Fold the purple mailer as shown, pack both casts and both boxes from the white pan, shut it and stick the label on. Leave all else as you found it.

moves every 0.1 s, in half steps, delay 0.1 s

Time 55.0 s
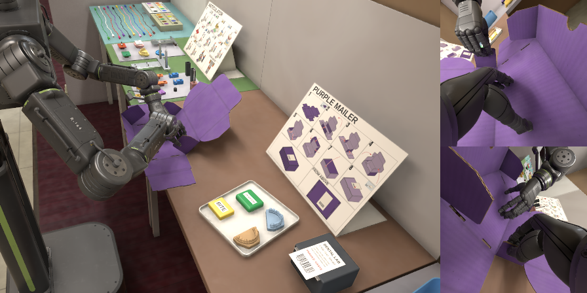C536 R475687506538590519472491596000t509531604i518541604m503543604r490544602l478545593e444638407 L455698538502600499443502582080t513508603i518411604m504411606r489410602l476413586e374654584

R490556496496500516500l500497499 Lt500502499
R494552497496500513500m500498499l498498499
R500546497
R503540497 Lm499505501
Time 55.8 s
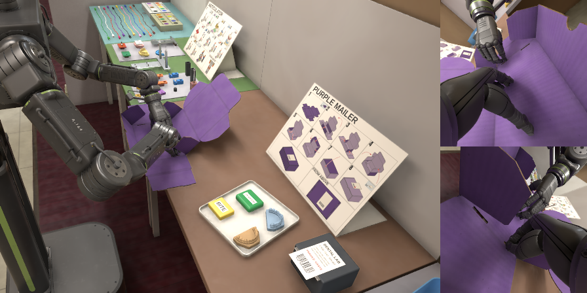C536 R473697505531594517472492596000t514538602i517541605m503542604r490542601l477543591e444640409 L455698538502600499443502582080t513511603i518411604m504411605r489410602l476413586e374654584

Rt501510495
Rt502512495m501497499
Rt503513495m501496499
Rt503513495l500501500
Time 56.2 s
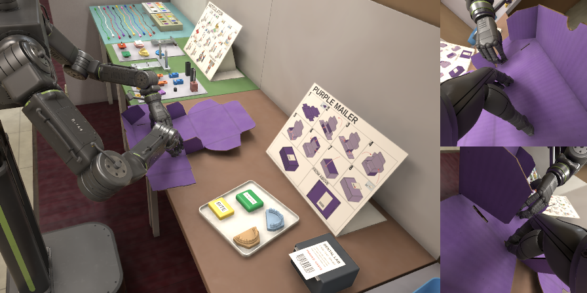C536 R473698506531594517473491596000t511537602i518540605m504541604r490542601l477543591e444641409 L455698538502600499444502583080t513511603i518411604m504411605r489410602l476413586e374654584

R499500499t502507498i499498499m500501500r500503501l499504501
R500492500500500503500t502494501i500508501m499508501r500508501l499510501
R507466501496500513500t501486502i499516501m499513501r500513501l500513500
R514436506493498524500t501485502i500514501m500510500r500509500 Lt500499500
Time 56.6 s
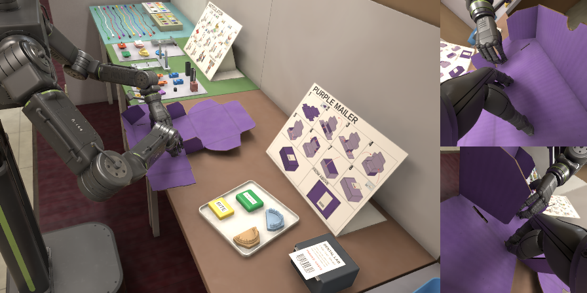C536 R473697505529594517473492596000t512532604i518543606m503547605r490549602l476551592e444640409 L455698538502600499444502583080t513511603i518411604m504411605r489410602l476413586e374654584

R523414509491498534500i500514500m500509500r500508500 Lm499504502
R530410510490496538500i500507499m500505500l500504500
R542418515490496541500
R558428519490496541500
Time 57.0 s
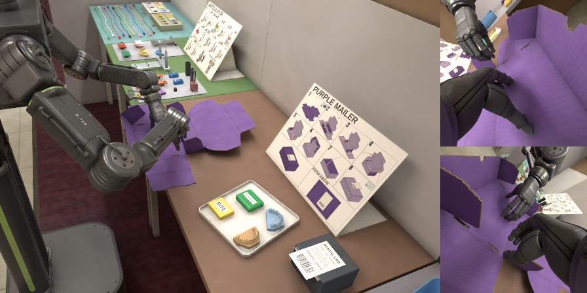C536 R477684507511599512473492596022t512522605i518557605m503556605r490556602l477558592e451635413 L455698538502600499444502582080t513510603i518411604m504411605r489410602l476413586e374654584

R573438523490496541500
R579448526490496538500 Lt499500499
R561464522491496528500 Lt499501499
R535478513496498516500 Lt500501500
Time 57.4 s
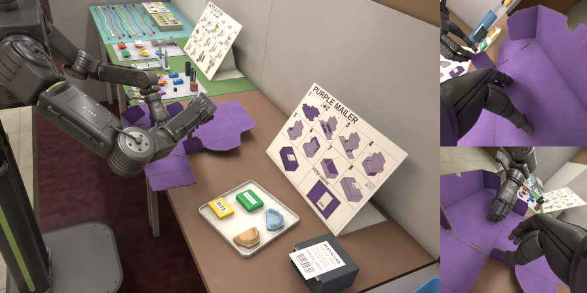C536 R488676510490599506473491596022t512522605i518557605m503556605r490557602l477558592e458631425 L455698538502600499444502582080t512511602i518411604m504411605r489410602l476413586e374654584

Lt500500501
Lm498504502
hold
hold
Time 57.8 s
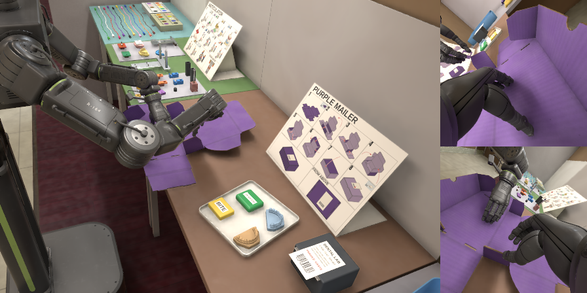C536 R489675510488599506473491596022t512522605i518557605m503556605r490557602l477558592e459631428 L455698538502600499444502583080t512511603i518411604m503410605r489410602l476413586e374654584

R492500497503502492500 Lt501499500
R483498494504504482500
R473496490507504473500
R470498490507504470500t500505500i500498500m500497500r500497500l500497500 Lm498504501
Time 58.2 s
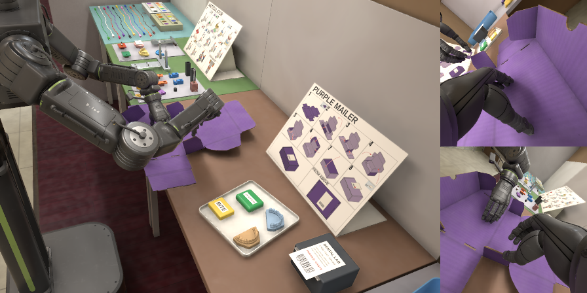C536 R488674510495600507473492596022t512522605i518557605m503556605r490557602l477558592e458631423 L455698538502600498444502583080t513510603i518411604m503410606r489410602l476413586e374654584

R477522491t500507500i500495500m500495500r500495500l500495500
R486546497504502487500t500507500m500495500r500495500l500495500
R494552500t500506500i500495500m500495500r500495500l500495500 Lm499504501
R497546500t500506500i500495500m500495500r500495500l500495500e494512503
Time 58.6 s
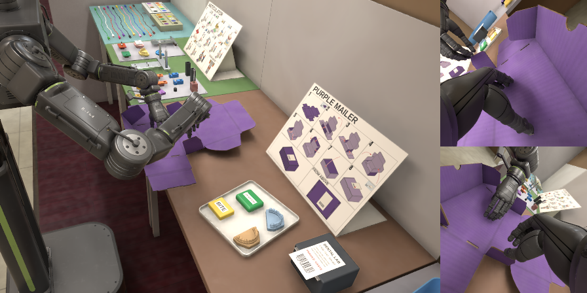C536 R485679509505599510474491596010t512529605i518552605m503551605r490551602l477553592e455633419 L455698538502600499444502583080t513510603i518411604m503410605r489410602l476413586e374654584

R499536499t501505500i500495500m500495500r500495500l500495500
R497536500t504502501i500495500m500495500r500495500l500495500
R497532500t506498503i500495500m500494500r500495500l500495500 L500510503
Rt507493503i500499500m500497499r500499499l500495500 Lm500504502
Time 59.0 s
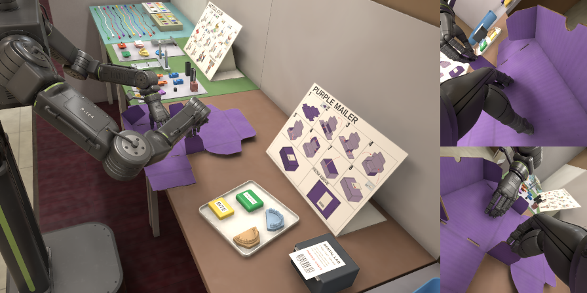C536 R486681510506599512474490596000t505542601i518548606m503549607r489548603l477547592e455633419 L455698538502600499444502582080t513510603i518411604m503410605r489410602l476413586e374654584

Rt509500500i500495498m501496497r500497499
R494528494t510501499m501495496r500497499
Rt510505500i499492497m501492497r500498499l500497500
R492524494497500503500t510506500i499492498 Lt500499500
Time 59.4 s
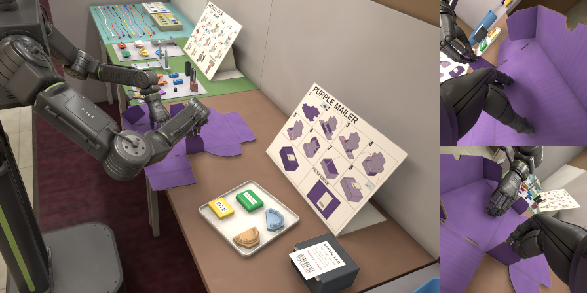C536 R486681510507599512474490596000t504542600i518547605m503549606r489547602l477544592e455634419 L455698538502600499443502582080t513510603i518411604m503410605r489410602l476413586e374654584

R483524494499500493500t510507499i499491497r501498499 Lt500498500
R473524493502502482500 Lt500497500m499505502
R461526488506502469500t510508498i500489496m500491496 Lt500497501
R452528482508504462500 Lt500497501
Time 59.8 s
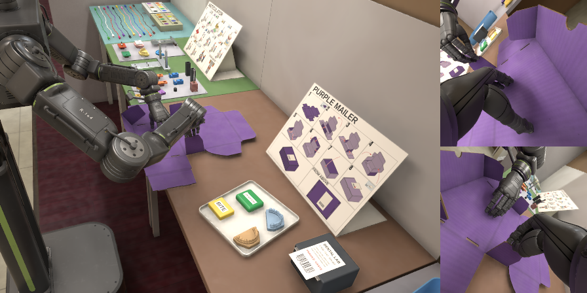C536 R484681510516598514474490596000t503543600i518548606m503549607r489548602l477542592e453634416 L455698538502600498443502582080t513508603i518411604m503410605r489410602l476413586e374654584

R448532478510504456500t511510497i499488496m500490496
R446538480509502458500t511511496i498488495r501497499 Lt500498500
R454546481 Lm500506501
R462552484499500493500t512513494i499487494m502490495r501498500
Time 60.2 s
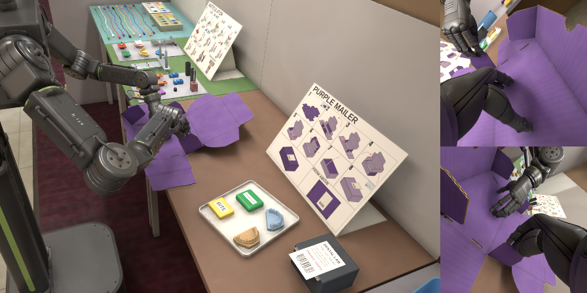C536 R476682508539590520474490596000t502543601i517546606m502549607r489548601l477542592e447636407 L455698538502600499443502582080t513507603i518411604m502409605r489410602l476413586e374654584

R475560486494500508500
R485570487491500517500t512514493r500500501
R494580489490500521500t512513495r500501501 Lt501499501
R504586490488500520500r500496498
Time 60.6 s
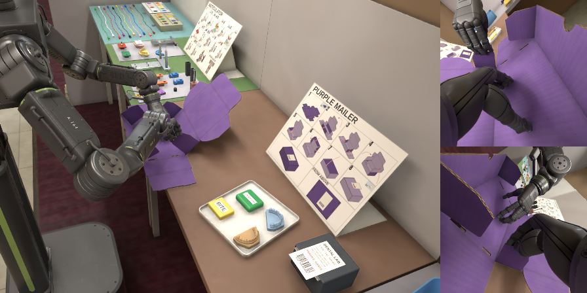C536 R471686506537591520474489596000t504548597i516548606m504554608r489555603l477542592e444637406 L454698538502600499443502582080t512506603i518411604m502409605r489410602l476413586e374654583

R513576493 Lt502500500m502507501
R511552497494500508500 Lm503507501
R507540499t504508496i500496498m500483493r501495499l496504501
R503534500t504509495l494506502
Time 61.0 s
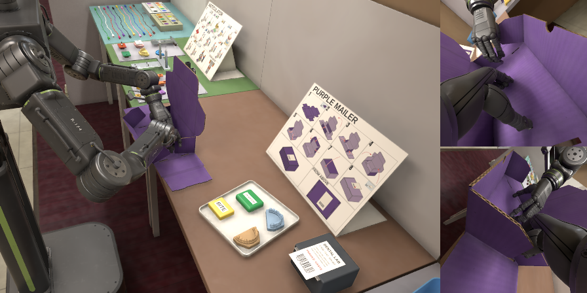C536 R472695505533593519474489596000t509548599i517539602m503554608r489555603l481536590e444639407 L455698538501600500443501582080t514505604i518411604m502410605r489410602l476413586e374654584

R504530501t506508495m501484493r501496499l496505502 Lm504506502
Rt506508496r500495498 Lt500502500
hold
Rr500495498 Lt499502500
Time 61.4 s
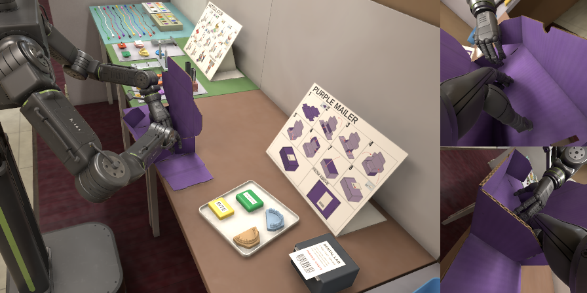C536 R472696506533592520474488596000t509549599i517538602m503555608r489556602l479535589e444640407 L455698538502600499443502582080t514506604i518411604m504411605r489410602l476413586e374654584

R504520499 Lt499503500
Rr501496499
Lt499503499
Lm502504502
hold
Lt500501500
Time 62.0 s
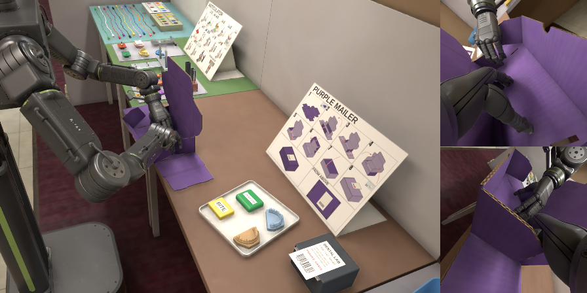C536 R472696506533592520474488596000t509549599i517538602m503555608r490556602l479536589e444639407 L455698538502600499443502582080t513510603i518411604m504411605r489410602l476413586e374654584

Lm501504501
hold
hold
L499472501t500491501i500504501m500505500r500504500l500503502
L499436504t500485501i500509501m500509500r500510500l500508504
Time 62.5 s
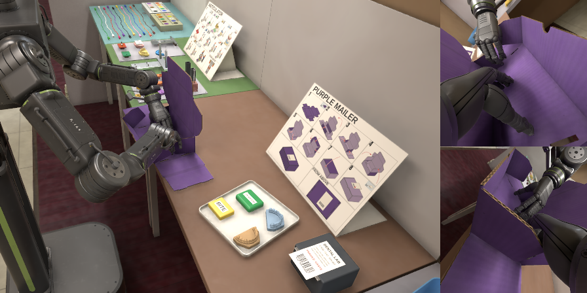C536 R472696506533592520474488596000t509549599i517538602m503555608r490556602l479536589e444639407 L455697538501600499443501582080t513509603i518412605m504412606r489410602l476413586e374654584

L500416511504502499500t500484501i500512501m499511500r500511500l500510505
L498416518501502493500t500487501m499511500r500511500l500510504
L495430527503502489500t500487500i500509499m500512500r500511500l501510502
L495440532503502486500t500487500i500510500m500512500r500511500l501511501
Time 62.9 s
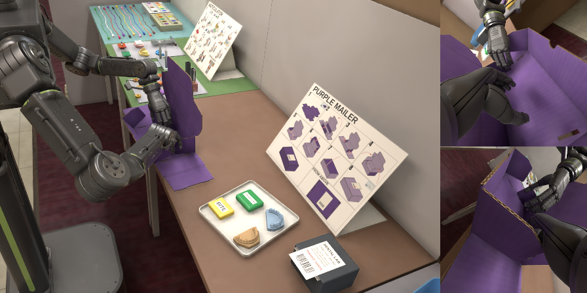C536 R472696506533592520474488596000t509549599i517538602m503555608r490556602l479536590e444639407 L454685540504600501444502583053t513491605i518425606m503426605r490424602l477426592e374651588

L491452542503502483500t500489500i500511500m500512500r500511500l500512500
L488464551503502483500t500496500i500512500m500511500r500512500l500509500
L485478559503502483500t500498500i500505500m500505500r500505500l500504500
L485490565503502483500t500498500i500506500m500504500r500505500l500503500
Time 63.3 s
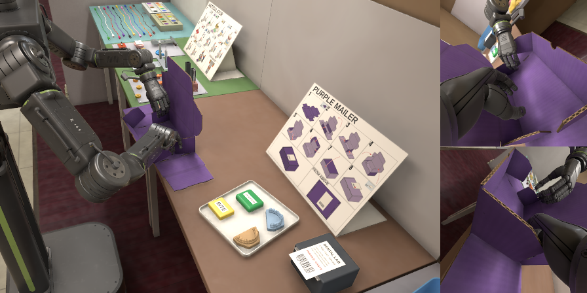C536 R472696506533592520474488596000t509549599i517538602m503555608r490556602l479536590e444639407 L453678547513599502445505583031t513482605i518438606m503439606r490438602l477438592e369648593

L485504565503502483500t501489498i500506499m500503499r500503500
L487516561503502486500t500499500i500503500m500502500
L490534544
L494550528
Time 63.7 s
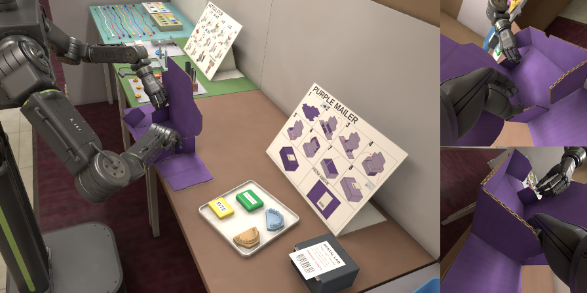C536 R472696506533592520474488596000t509549599i517538602m503555608r490556602l479536590e444639407 L451679556521598504446509584024t513478604i518442605m503441605r490440602l477439592e362645597

L498556513t500502500
L500552506
L501548501
L500542500
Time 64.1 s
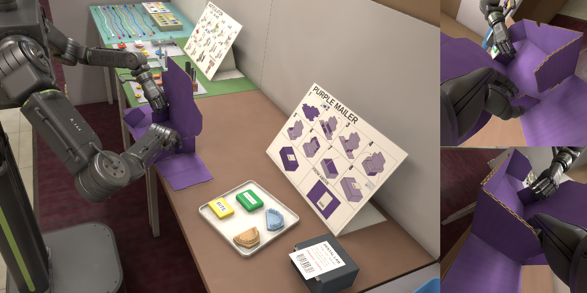C536 R472696506533592520474488596000t509549599i517538602m503555608r490556602l479536590e444639407 L450687558522598504446509584026t513480604i518441606m503441605r490440602l477439592e360647596

L500530500
L501518501
hold
Lt500498500i500504500m500503500r500503500l500503500
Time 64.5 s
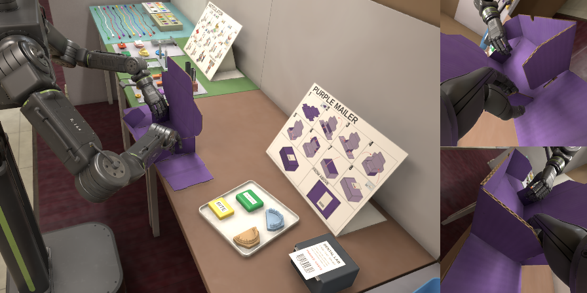C536 R472696506533592520474488596000t509549599i517538602m503555608r490556602l479536590e444639407 L450691558522598504446508584026t513480604i518441606m503441605r490440602l477439592e359648595

Lt500496500i500506500m500505500r500506500l500505500
Lt500496500i500506500m500506500l500505500
Lt500496500i500507500m500506500r500506500l500505500
Lt500496500i500507500m500506500r500506500l500505500
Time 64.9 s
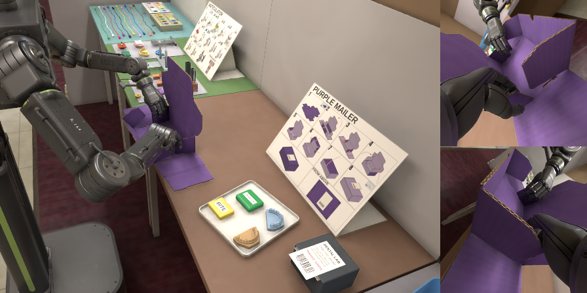C536 R472696506533592520474488596000t509549599i517538602m503555608r490556602l479536590e444639407 L450691558522598504446508584016t513476604i518448606m503447606r490446602l477445592e359648595

Li500507499m500506499r500506500l500505500
Lt500496500i500507499m500506499r500506500l500506500
Lt500496500i500506500m500505500r500506500l500506500
Lt500496500m500504500r500501499l500506500
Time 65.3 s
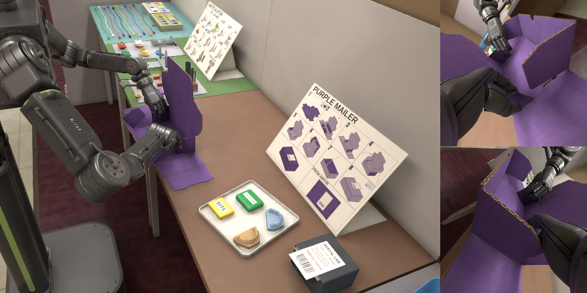C536 R472696506533592520474488596000t509549599i517538602m503555608r490556602l479536590e444639407 L450691558522598504446508584005t513472604i518455606m503454605r489453603l476451592e360648595

Lt500496500m500499500l501500500
Lt500496500m500499500
L500502503
Lt501490496i499508497m500505498r500501500l500503499
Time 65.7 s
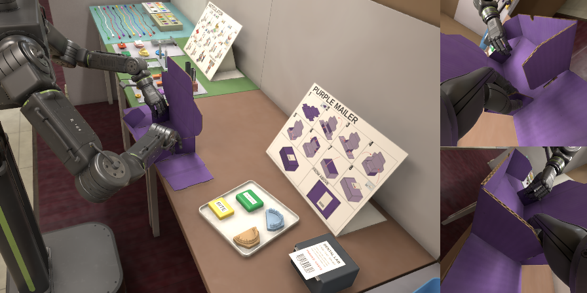C536 R472696506533592520474488596000t509549599i517538602m503555608r490556602l479536590e444639407 L450691558522598504446508584001t513468605i518457606m503454605r489452602l477451592e360648595

Lt502479490i498515493m500508496r500503499
Lt504471484i498520490m501510495r501505498
Lt504472485l500503499
hold
Lm500508496l500503499
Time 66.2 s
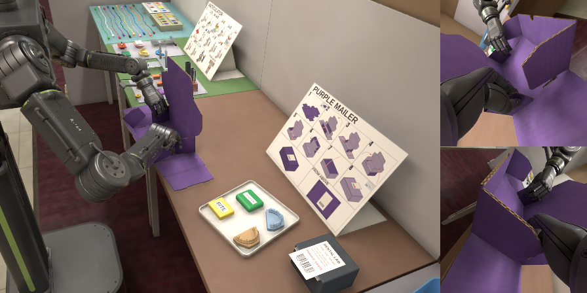C536 R472696506533592520474488596000t509549599i517538602m503555608r490556602l479536590e444639407 L450691558522598504447508584000t513467604i517458605m504456605r490453602l476452592e360648595

Ll501503499
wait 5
R500508500t503504498i500498499m500491497r500498500l499503501
R500494500t501500500i500499500m500499500r500499500l500500499
R500470500t500499500i500501500m500501500r500501500l500501500
R499442501493498504500t500498500i500502500m501502500r500502500l499502501
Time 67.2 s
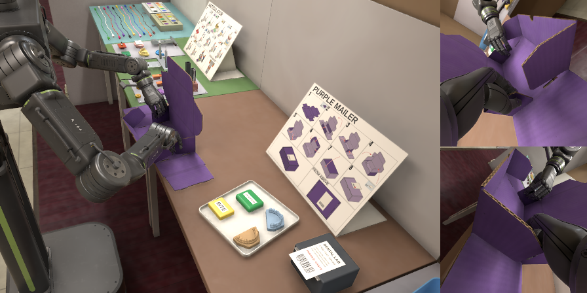C536 R472695505532593519474490596000t508548599i517539603m503556609r489557603l480535588e444639407 L451691558521598504447508584000t513467604i517458605m504456605r490454601l476453591e360648595

R500420500496490501500t501497500i500503500m500502499r500502500l499502501
R506416497497480500500t501497500i500503500m500503499r500503500l499503501 Li498520490l499501500
R527436499497474500500t503483504i500512502m500505498r500508500l498516502
R544456502499472501500t504477506i500516503m500505498r500510499l498519502
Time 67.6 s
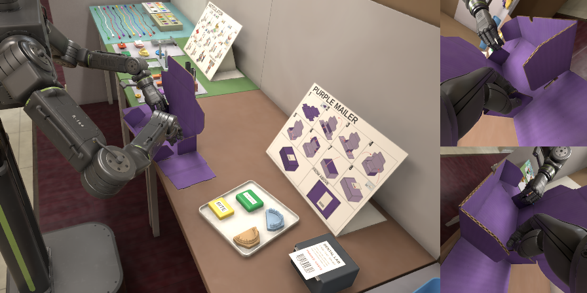C536 R473684506530593519467492594000t508545599i517542602m503559607r489561603l478540590e448634406 L451691558521598504446508584000t513467604i518457606m504456605r490455601l476454591e359648595

R542476503499478501500t504477505i501516503m500501498r500507499
R527486502501486501500t503485503i501510502m500499499r500501499l500509500
R510494502t502492501r500497500l500507500
Rm500498500r500496500 Lt504473485m500507497r500501500l501501500
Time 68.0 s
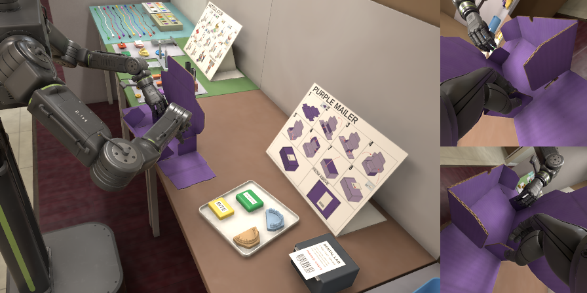C536 R479681506527594522458491590024t512522604i518558605m504560606r489566602l477557592e451631408 L451691558521598504446508584000t513467604i518457606m504456604r490455601l476454591e359648595

Ri500501500r500495500
Rt500499500r500495500
R499504501t500501500i500498500m500498500r500498500l500498500
R503528509500498500500t500506499i500496499m500498499r500495500
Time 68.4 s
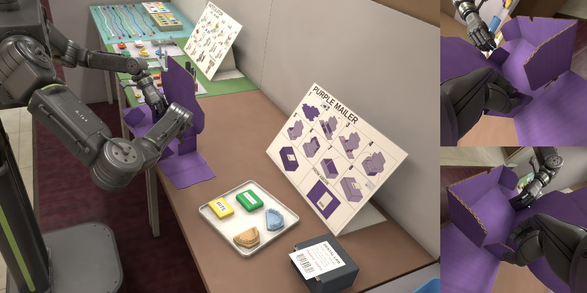C536 R479681506527594522458491590025t513521604i518558605m504559606r489561602l477560592e451631409 L451691558521598504446508584000t513467603i518457606m503456605r490455601l476454592e359648595

R507554516500494500500t500501500i500498500m500498500r500498500
R507572516t501506499i500497499m500497499r500496500
R504576510t500499500i500499500m500498500r500499500l500498500
R500564503t500502500i500496500m500495500r500496500l500495500
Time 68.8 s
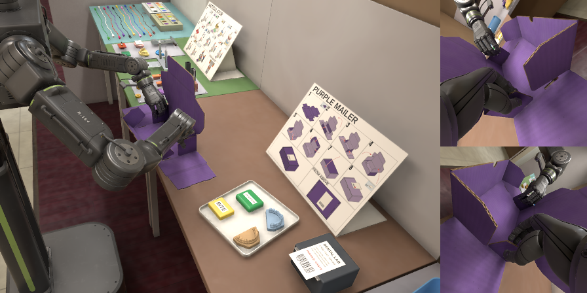C536 R480690508526594523456491589017t513525604i518555605m504556605r489558602l476558592e451636413 L451691558521598504446508584000t514467603i518457606m503456605r490455601l476454592e359648595

R497548500t500501501r500496500
R497528500i500497500m500496500r500496500l501495500
Rt500503500i500496500m500495500r500495500l501495500
Rt500504500i500496500m500495500r500496500l500495500
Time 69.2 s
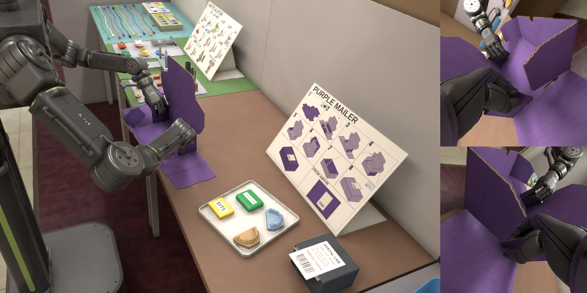C536 R480696508527594523456491589012t513526604i518551605m504551605r489553602l477552592e449638414 L451691558522598504446508584000t514467603i518457606m503456605r490455601l476454592e359648595

Rt500505500i500496500m500495500r500495500l500495500
Ri500496500m500495500r500495500l500495500
R499500499t500504500i500496500m500495500r500495500l500495500
R499508499t500505500i500496500m500496500r500495500l500499500
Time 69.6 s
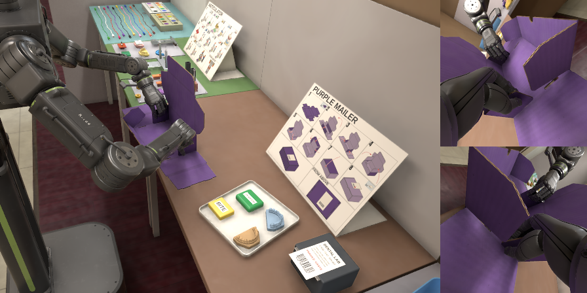C536 R480696508527594523456491589003t513530605i518546605m504545606r489547602l476547592e449638414 L451691558522598504446508584000t514467603i518457606m503456605r490455601l476454592e359648595

R499514499t499500500i500495500m500499500r500495500
R499516499t500506498i500498499m500498499r500494500l501498499
Rt502514494i499495497m500496497r501498499
Rt503523490i499492495m500494496r501496498
